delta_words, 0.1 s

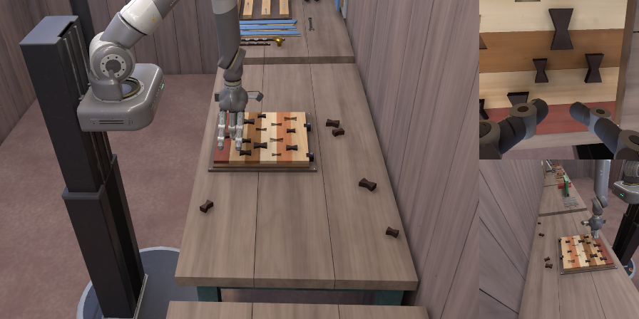R -59 987 1482, -1 100 -7, -14 -7 -99, 24, tips 0 -25 176, 30 124 157, 0 22 178, -30 125 157. Base. Camera 1077, -3 60 80, 100 4 0

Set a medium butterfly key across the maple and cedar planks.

R away 2 tipaway 0 open 1t500500500i500500500m500501500r500499501 B519500501
